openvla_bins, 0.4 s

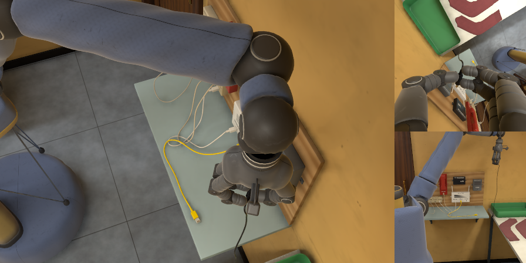R 96 120 814, 0 49 87, -98 -19 11, 3, tips 0 -15 159, 15 12 159, -15 10 160. Base. Camera 1238, 0 -53 -85

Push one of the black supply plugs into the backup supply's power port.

131 115 110 149 146 134 0 128 128 128 128 128 128 128 128 128 128 128 128
